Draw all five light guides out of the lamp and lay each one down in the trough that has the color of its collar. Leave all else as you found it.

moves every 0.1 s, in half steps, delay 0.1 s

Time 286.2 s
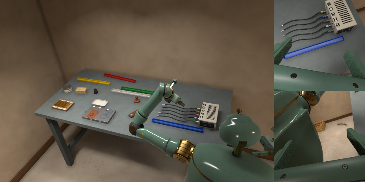C536 R629750446401514504507525597110e689797397 L543722526541576551563517424110e477736483

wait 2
L500498500500502500500
L499496502503504499500
L501494503503508499500
R499498497 L500492504504512500500
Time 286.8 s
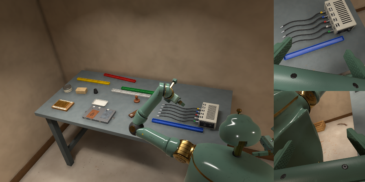C536 R629750446401514504507525597110e689797397 L543721527542575551562517423110e477736483

L500490507507514500500
L502488508508516498500e503508507
L504486509510520499500e507508509
L505482512512524500500e507510511
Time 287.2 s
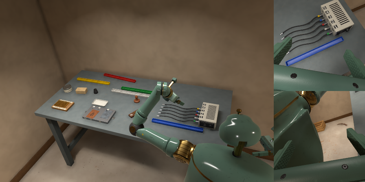C536 R629750446401514504507525597110e690797397 L544719528548572549553521418110e477737484

L507480511514526499500e509510512
L509478512517530499500e511508513
L512476514519532500500e513510517
R500500500 L514470515522534499500e515506518
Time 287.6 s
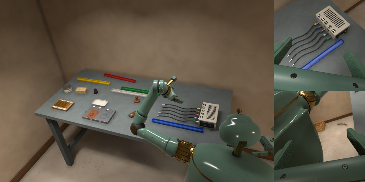C536 R629750446401514504507525597110e689797397 L545715531558567546535531411110e479739486

L519468516524534498500e517502519
L528478519520532498500e527506530
L546498528505526496500e536510538
L567518533490522497500e544508543
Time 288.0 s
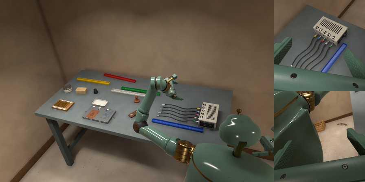C536 R629750446401514504507525597110e689797397 L550710535569560540514543411110e483740491

L583530528481516500500e558502551
L598538523473510503500e565500550
L610542519470506508500e574488551
L612540508471504513500e577476546
